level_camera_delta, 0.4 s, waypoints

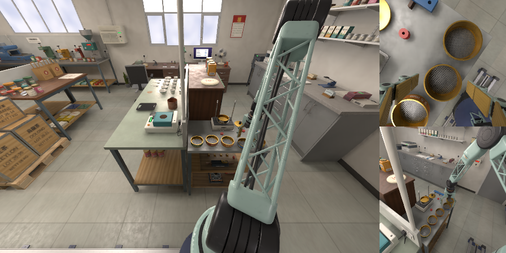R 458 754 736, 0 100 0, 43 0 -90, 136. Base. Camera 804, 0 63 78, 100 0 0

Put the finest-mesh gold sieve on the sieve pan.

R499509500501500500500 B500500500
